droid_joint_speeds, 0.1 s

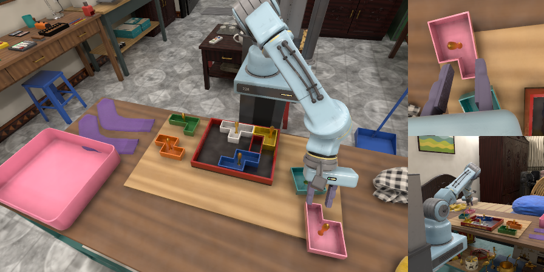R joints 2 59 44 82 -92 46 -123, 717 241 115, 51 8 -85, 13 -99 -1, 31. Torso joints 510. Base. Camera 1033 124 625, -62 -30 -72, -36 93 -8

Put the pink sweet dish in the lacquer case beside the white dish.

[-0.21, 0.18, -0.10, -0.25, -0.08, -0.03, 0.12, 0.57, 0.000, 0.000, 0.000, 0.00]
